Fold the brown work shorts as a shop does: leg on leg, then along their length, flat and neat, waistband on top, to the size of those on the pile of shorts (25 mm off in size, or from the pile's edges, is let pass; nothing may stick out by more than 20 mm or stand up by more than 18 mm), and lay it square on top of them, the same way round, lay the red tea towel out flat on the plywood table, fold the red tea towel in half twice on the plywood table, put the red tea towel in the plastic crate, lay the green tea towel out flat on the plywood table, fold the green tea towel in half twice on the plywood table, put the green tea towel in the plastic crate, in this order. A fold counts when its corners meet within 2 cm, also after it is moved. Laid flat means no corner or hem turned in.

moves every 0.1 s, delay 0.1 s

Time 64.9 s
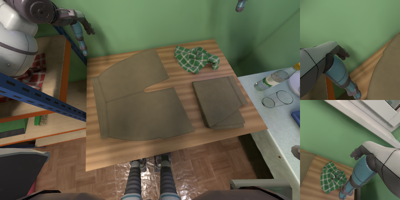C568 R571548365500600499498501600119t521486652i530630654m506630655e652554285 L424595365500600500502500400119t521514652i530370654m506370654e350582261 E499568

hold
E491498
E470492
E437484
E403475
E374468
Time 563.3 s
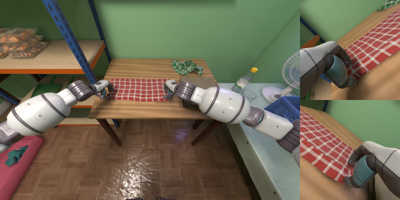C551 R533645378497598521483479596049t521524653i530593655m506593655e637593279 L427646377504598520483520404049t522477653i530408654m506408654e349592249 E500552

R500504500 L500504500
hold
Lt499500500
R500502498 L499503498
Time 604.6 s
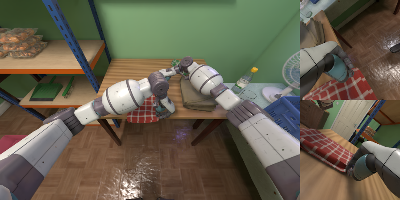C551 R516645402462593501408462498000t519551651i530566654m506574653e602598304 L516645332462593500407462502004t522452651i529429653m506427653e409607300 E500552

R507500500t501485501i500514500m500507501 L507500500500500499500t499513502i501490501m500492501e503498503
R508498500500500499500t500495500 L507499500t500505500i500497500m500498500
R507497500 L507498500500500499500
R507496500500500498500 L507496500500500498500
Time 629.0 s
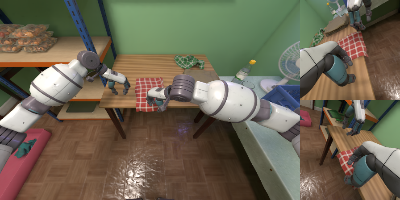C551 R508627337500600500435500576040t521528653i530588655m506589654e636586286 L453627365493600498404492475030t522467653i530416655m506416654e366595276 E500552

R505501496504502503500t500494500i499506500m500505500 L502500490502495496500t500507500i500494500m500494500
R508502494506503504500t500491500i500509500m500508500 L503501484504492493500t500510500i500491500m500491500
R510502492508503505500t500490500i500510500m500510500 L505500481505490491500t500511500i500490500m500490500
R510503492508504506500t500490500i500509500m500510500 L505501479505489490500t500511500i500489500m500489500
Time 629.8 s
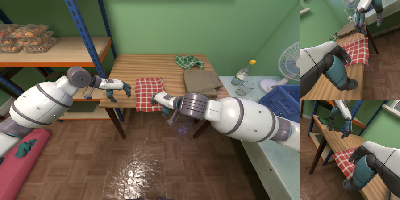C551 R514629334489598518443479580070t521513653i530603655m506603654e645589271 L457628353512599509413515453069t521487653i530398655m506397654e356599256 E500552

R509505494509504506500 L505502482505490490500
R509506495509504506500 L506503483505489490500
R509506495508504506500 L506504484505489490500
R508506496508504506500 L507504484506489491500
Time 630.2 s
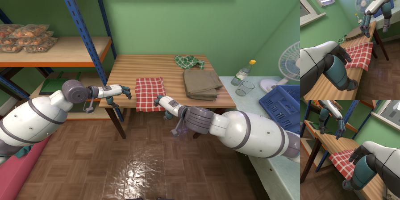C551 R518630332482593530450464579070t521513653i530603655m506603654e650592259 L460628347523595519424530442070t521487653i530397655m506397654e352601241 E500552

R508506497509505506500 L506504485507490491500
R508507497509505505500e504508475 L506505485508490492500
R508507497508505505500 L506506486508489493500
R509507498508505505500 L506508486508489493500
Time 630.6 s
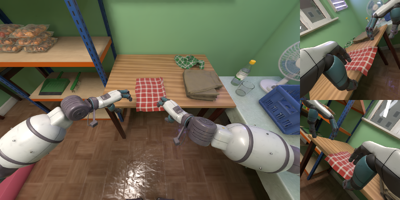C551 R521632331477588542458452577070t521513653i530603655m506603654e653595248 L462630341530590532438545435070t521487653i530397655m506397654e352607226 E500552

R509508497508505506500 L506509486508489493500
R509508497509505506500 L506510486508489493500
R508508497509505506500 L506511486509489493500
R507509498508506505500 L506512487509489493500
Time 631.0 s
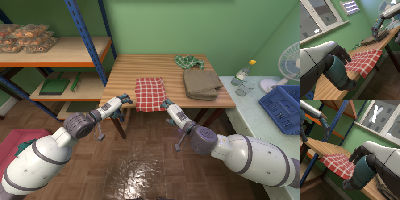C551 R524635330473580553468440573070t521513653i530603655m506603654e654599237 L465633336533582547454557432070t521487653i530397655m506397654e364620207 E500552

R507509499508506505500 L507513488508489493500
R506510498509505505500 L507513490508489493500
R506511498509505505500 L508514491508489493500
R505512498508505506500e489518478 L509515491508489493500
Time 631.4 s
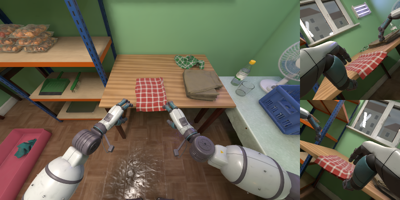C551 R527638330471571564478430568070t521513653i530603655m506603654e651605226 L467637332533572561471569434070t521487653i530397655m506397654e385634186 E500552

R504512499508505506500 L510516492509489493500
R502513499510504505500 L511517494509490494500
R501515499511504503500 L512517495510492495500
R500518499513503502500 L514520497513496497500
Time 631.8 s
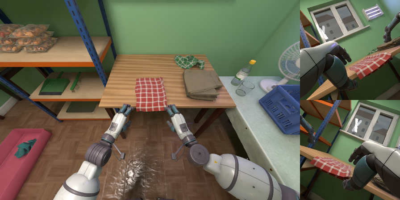C551 R528642330470560574487421560070t521513653i530603655m506603654e647612217 L471642330530561574487579440070t521487653i530397655m506397654e410641170 E500552

R499521499514501501500 L515523498515499499500
R498524499514500500500 L515524499514500500500
R498523499513500500500 L514522500512500500500
R499519499510500500500 L512518500510500500500
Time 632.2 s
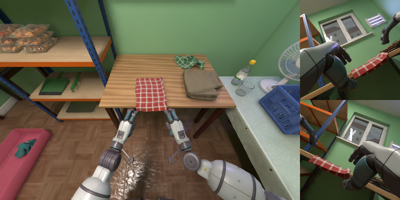C551 R528651330471545584489411544070t521513653i530603655m506603654e640619212 L477651329528545585489589456070t521487653i530397655m506397654e419642166 E500552

R499513499507500500500 L509514500507500500500
R500507500504500499500 L505508500
hold
L500500500500501500500
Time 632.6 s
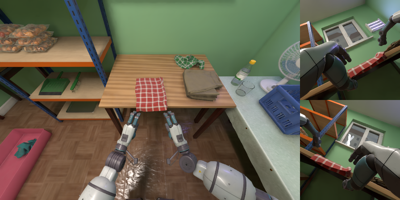C551 R528655329471537588489407536070t521513653i530603655m506603654e637623212 L480655329528538588490593464070t521487653i530397655m506397654e422644168 E500552

hold
hold
R498500506 L501500506
R497499512501500501500 L502500512501500500500
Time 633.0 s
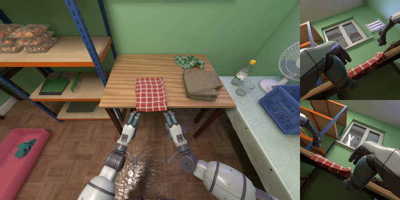C551 R528655329471537588489407536070t521513653i530603655m506603654e637623212 L480655329529537588489593464070t521487653i530397655m506397654e421644169 E500552

R496499519 L503500519
R496500522501500500500 L503500523502500499500
R496499525502500500500 L503499525
R496498525 L502500525502500500500
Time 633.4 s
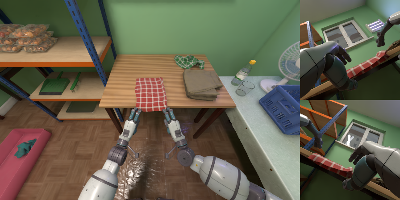C551 R526655337471536589490407534070t521513653i530603655m506603654e634625216 L481655337529535589490594466070t521487653i530397655m506397654e422646175 E500552

R496499525502500500500 L502500525
R497499525 L502501525501500500500
R497499525501500500500 L502500525501500500500
R497499525501500500500 L502499524502500500500
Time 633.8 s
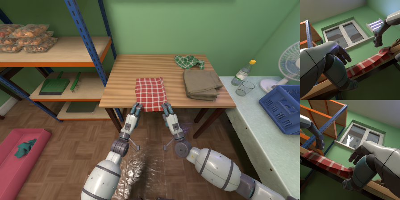C551 R524654348471533590490406532070t521513653i530603655m506603654e630628223 L482655348529534590490594468070t521487653i530397655m506397654e423650185 E500552

R498499523502500500500 L502499522
R498500520 L502500520501500500500
R499499516501500500500 L501500515501499500500
R499500511 L501499511
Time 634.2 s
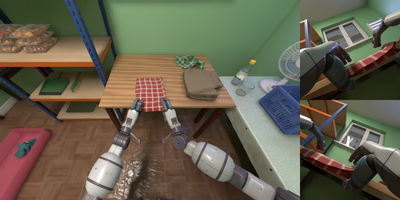C551 R523654357471532590490405530070t521513653i530603655m506603654e626630229 L483655356529532590490595470070t521487653i530397655m506397654e425652194 E500552

R500499506 L501500505
hold
hold
hold
L500499500
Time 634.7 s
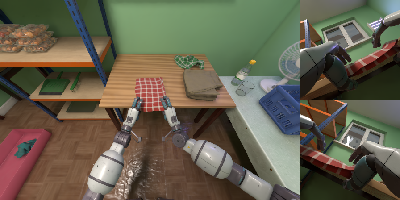C551 R523654359471531590490405530070t521513653i530603655m506603654e625631231 L483655359528531591490595470070t521487653i530397655m506397654e426652197 E500552

R500498500 L500497500
R500496500 L500495500501501500500
R500495499 L499494499
R500495498 L499495498
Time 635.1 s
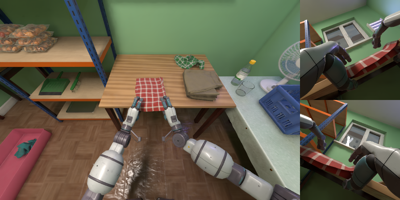C551 R523653359471531590490405530070t521513653i530603655m506603654e625631231 L483653358529531591490595471070t521487653i530397655m506397654e425652197 E500552

R500496497501500499500 L500495497500500501500
R501497496 L501496496
R501498495 L500497495
R500498494 L500498494
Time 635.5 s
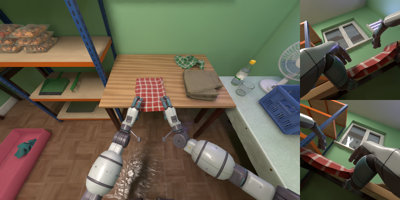C551 R523651358471531591489405529070t521513653i530603655m506603654e626630230 L483651357529531591489595471070t521487653i530397655m506397654e424652196 E500552

R500498494 L500497494
R500498494 L500497495
R500497495 L500496495
R500497495 L500496495
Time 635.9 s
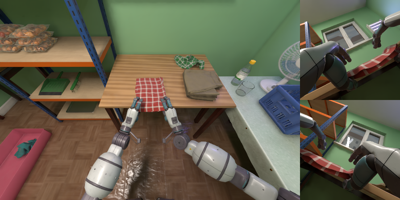C551 R524650355471531591489405529070t521513653i530603655m506603654e627630229 L483650355529531591489595471070t521487653i530397655m506397654e424652194 E500552

R500497496 L500496495
R500497496 L500496496
R499495496 L500496496
R499495496 L500495497
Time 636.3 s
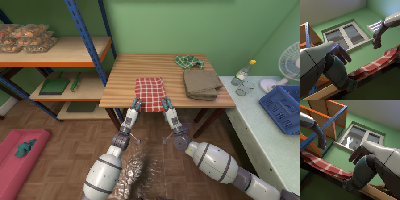C551 R524649354471531591489405529070t521513653i530603655m506603654e628629227 L483649353529531591489595471070t521487653i530397655m506397654e424651192 E500552

R500495497 L500495497
R500496498 L500494497
R500495498 L500495497
R500495498e504496501 L500495497
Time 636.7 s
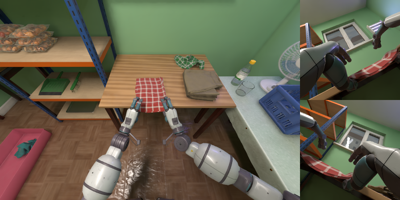C551 R523647352471531591489405529070t521513653i530603655m506603654e629629226 L483646352529531591489595471070t521487653i530397655m506397654e424651190 E500552

R501494498 L500494498
R501494500 L500494499
R500495500 L500495501
R499495501 L500495501
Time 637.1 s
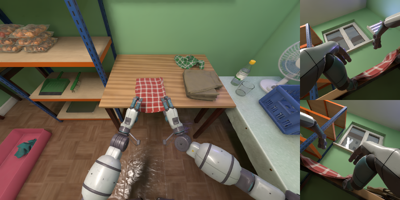C551 R524645352471531591489405529070t521513653i530603655m506603654e630628227 L483644351529531591489595471070t521487653i530397655m506397654e424651190 E500552

R500496501 L500496501
R500498501 L500498501
hold
hold
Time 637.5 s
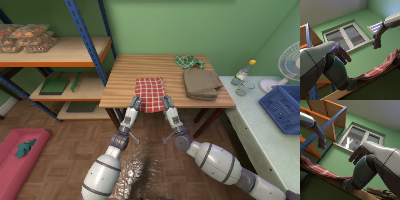C551 R524644352471531591489405529070t521513653i530603655m506603654e630627227 L483643352529531591489595471070t521487653i530397655m506397654e424651190 E500552

hold
R500502500t500504500i500497500m500497500 L500502499t500495500i500503500m500503500
R500504499t500506500i500495500m500495500 L499504499t500493500i500505500m500505500
R501504499i500495500m500495500 L499504499i500505500
R501504499t500504500i500495500m500495500 L499503499t500496500i500505500m500505500
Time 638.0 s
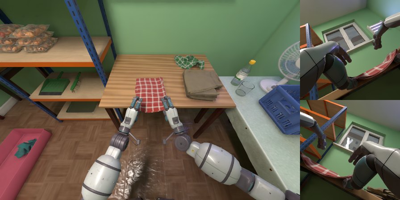C551 R523644352471531591489405529062t521517653i530599655m506600654e630628227 L483644351529531591489595471061t521483653i530401655m506401654e424651190 E500552

R501504499t500504500i500495500m500495500 L500504499t500496500i500505500m500505500
R500504499i500495500m500495500 L500504499i500505500m500505500
R500503500t500504500i500495500m500495500 L500504500t500497500i500505500m500505500
R500503500t500504500i500495500m500495500 L500504500t500497500i500505500m500505500
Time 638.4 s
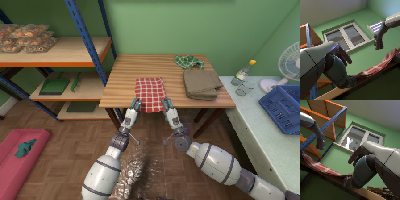C551 R524646352471531591489405529052t521521653i530593655m506593654e630628226 L483645351529531591489595471051t522478653i530407655m506407654e424651189 E500552

R500504499t500504500i500495500m500495500 L500504499t500497500i500505500m500505500
R500504499t500504500i500495500m500495500 L499503499t500496500i500505500m500505500
R501503499t500504500i500495500m500495500 L499503499t500496500i500505500m500505500
R501503499t500504500i500495500m500495500 L499503500t500496500i500505500m500505500
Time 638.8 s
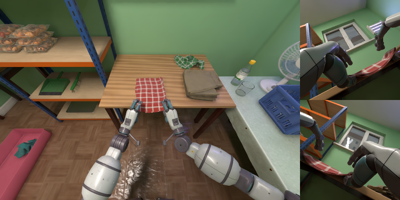C551 R524647352471531591489405529041t522526653i530587655m506587654e630628226 L482647351529531591489595471041t522475653i530413655m506413654e424651189 E500552

R501503499t500504500i500495500m500495500 L500503499t500496500i500505500m500505500
R500503500t500504500i500495500m500495500 L500503499t500496500i500505500m500505500
R500503500t500505500i500495500m500495500 L500504499t500496500i500505500m500505500
R500504499t500505500i500495500m500495500 L499504500t500496500i500505500m500505500
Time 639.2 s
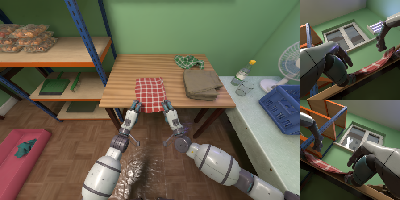C551 R524649351471531591489405529030t522530653i530581655m506581655e630628226 L482648350529531591489595471030t522470653i530420655m506419654e424651189 E500552

R501504499t500505500i500494500m500495500 L499504499t499496500i500506500m500505500
R501503499t500505500i500494500m500495500 L500503499t499496500i500506500m500505500
R501503500t500505500i500494500m500495500 L500503499t500495500i500506500m500505500
R500504499t500505500i500494500m500495500 L500503500t500495500i500506500m500505500
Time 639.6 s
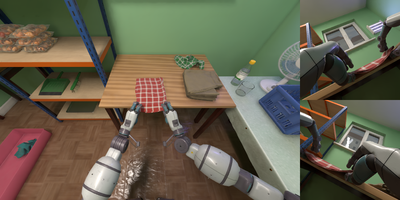C551 R524650351471531591489405529017t522536653i530573655m506574655e630628226 L482650350529531591489595471019t521465653i530427655m506426654e423650189 E500552

R500504499t499505500i500494500m500495500 L499504500t500495500i500506500m500505500
R500503499t499505500i500494500m500494500 L500503499t500495500i500506500m500505500
R500502500t500505500i500494500m500494500 L500502499t500495500i500507499m500505500
Rt500506500i500493499m500494499 Lt500495500i500507499m500505500
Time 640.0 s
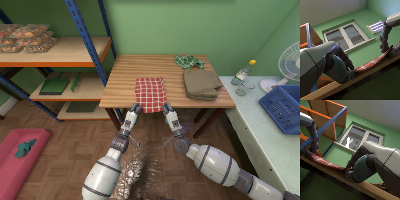C551 R524651351471531591489405529005t521542653i530566655m506568655e629628226 L482651350529531591489595471006t522459653i530434655m506432655e423650189 E500552

Rt500506500m500494500 Lt500495500m500505500
Rt500507499m500494499 Lt500494500m500505500
Rt501510497i500492497m500496498 Lt500492499m500505499
Rt502525491i499483493m501491495 Lt501489497i499507498m500504498
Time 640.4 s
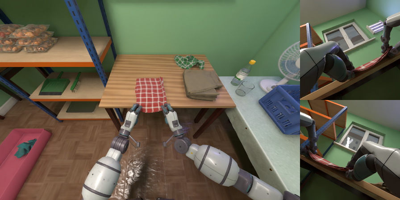C551 R524651351471531591489405529001t521544654i530564655m505565656e629628226 L482651350529531591489595471001t521457654i530437655m506436656e423650189 E500552

Rt504537484i498475488m501487492 Lt502475491i499516493m501509495
Rt505540482i498473487m501485492 Lt504463485i498525489m501513493
Lt504461482i498527487m501515492
hold
hold
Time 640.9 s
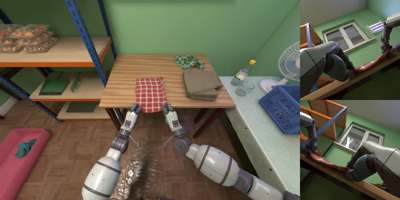C551 R524651351471531591489405529000t521545654i530564655m503565655e629628226 L482651350529530591489595472000t522456654i530438655m505436656e423650189 E500552

hold
R500494500498499501500 L500495500498500499500
R500486500495499501500 L499487501495500499500
R501477503492500501500 L499478503492500500500
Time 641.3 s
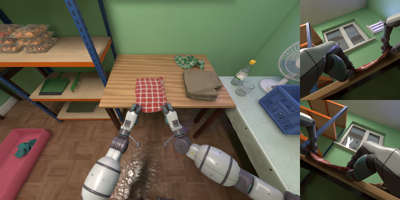C551 R524650351470532590489405530000t521545654i530564655m503564655e630628226 L482649350529532590490595470000t522455654i530438655m505439654e423650188 E500552

R500472506490501500500 L499472506490499500500
R498470510489500500500 L499469510489499500500
R498471512489500500500e505495508 L498471513489500500500
R498474514489500500500e507492516 L497474514489500500500
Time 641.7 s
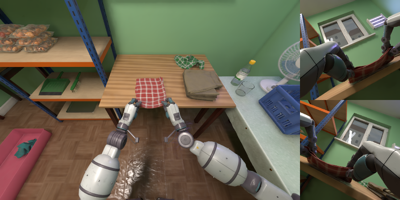C551 R524639353470544585489410543000t521545654i530564655m503563655e632627225 L482639353529544585490590457000t522455654i530438655m505442653e425651189 E500552

R498477514489500500500e509488522 L497477514489500500500
R498480513489500500500e511485527 L498479513489500500500
R499481513488500500500 L498481514489500500500
R499483513488500500500 L498482514488500500500
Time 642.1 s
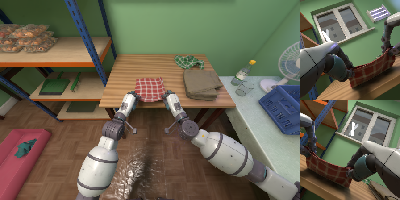C551 R523631358470557577489418556000t521545654i530564655m503563655e635622233 L481631358529557577490582444000t522455654i530438655m505442653e427652197 E500552

R499484514488500500500 L498483514488500500500e505503531
R498487514488500500500 L498485514488500500500e495501534
R498487514488499500500 L498488514489499500500e484498538
R498489515488499500500 L497489515489499500500e478496540
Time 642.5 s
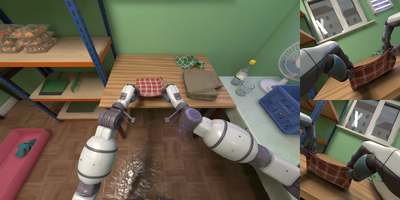C551 R522625364471568567490428569000t521545654i530563655m503563655e639614246 L480625363529569567490571431000t522455654i530438655m505442653e428654209 E500552

R499491515488500500500 L497491515488500500500e484495540
R499492516488500500500 L497492516488500500500e493495539
R499493515488500500500 L499493516488500500500t504461483
R499493516488500500500 L499493516489500500500
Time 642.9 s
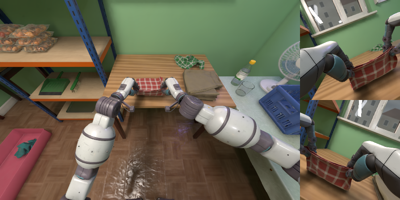C551 R522622369470578554489441580000t521545654i530563655m503563654e640607258 L479622369529578555491559420000t522455654i530438655m505443653e422652225 E500552

R499493516489500500500 L498492516489500501500
R499494516489500500500 L497493516488500501500
R499494516488500500500 L498493517488500500500
R498494517488500500500e496481527 L498495517488500500500
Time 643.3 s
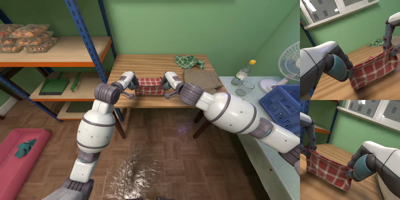C551 R521620375470586541489454588000t521544654i530563655m503563654e639600268 L478620375529586541490546412000t522455654i530438655m505443653e422649241 E500552

R498495518488500500500 L498495518489500500500
R499496518488500500500 L498495518489500500500
R499496517488500500500 L498496518488500500500
R499496517489500500500 L498497517488500500500
